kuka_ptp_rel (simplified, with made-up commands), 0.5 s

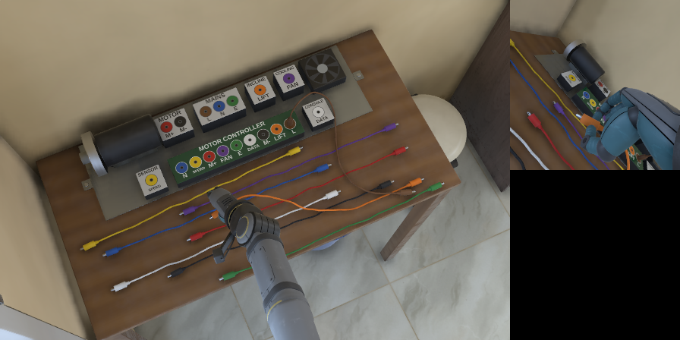R joints 10 15 2 110 40 18 -50, 548 -22 126, 8 4 -100, 99 13 9, 3, tips 15 28 90, 15 48 91, 5 38 53. Torso joints 493. Base. Camera 153 65 1424, 32 -14 -94, -41 -91 -1

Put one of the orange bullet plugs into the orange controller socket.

PTP_REL {A1 6.08, A2 2.43, A3 -1.49, A4 -4.85, A5 -8.16, A6 -5.14, A7 -11.87}
GRIP(0.0)
SET_thumb({thumb_x 0.2, thumb_y 5.3, thumb_z -2.7})
SET_index({index_x 0.8, index_y -4.8, index_z -3.4})
